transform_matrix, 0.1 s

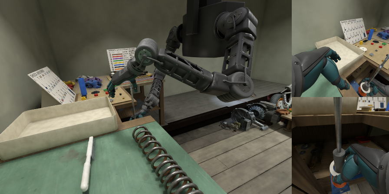R 501 -23 675, 27 47 -84, 87 -50 0, 44, tips 15 7 124, 15 88 125, 6 45 63, -10 43 56. L 579 145 1002, -16 -47 -87, -94 34 0, 84, tips 15 3 124, 21 -96 126, 4 -96 126, -12 -97 122. Base. Camera 703 733 1182, -33 -88 -35, -92 38 -7
right matrix: 0.420 0.865 0.274 0.501 0.726 -0.501 0.470 -0.023 0.544 0.001 -0.839 0.675; gripper: 0.044; thumb: 0.015 0.007 0.124; index: 0.015 0.088 0.125; middle: 0.006 0.045 0.063; ring: -0.010 0.043 0.056
left matrix: -0.295 -0.941 -0.164 0.579 -0.817 0.338 -0.468 0.145 0.496 -0.004 -0.868 1.002; gripper: 0.084; thumb: 0.015 0.003 0.124; index: 0.021 -0.096 0.126; middle: 0.004 -0.096 0.126; ring: -0.012 -0.097 0.122
base: 0.000 0.000 0.000

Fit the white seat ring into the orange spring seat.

right matrix: 0.421 0.864 0.275 0.502 0.726 -0.503 0.470 -0.023 0.544 0.002 -0.839 0.628; gripper: 0.029; thumb: 0.015 0.025 0.124; index: 0.016 0.069 0.125
left matrix: -0.295 -0.941 -0.164 0.579 -0.816 0.338 -0.468 0.145 0.496 -0.004 -0.868 1.001; index: 0.021 -0.097 0.126
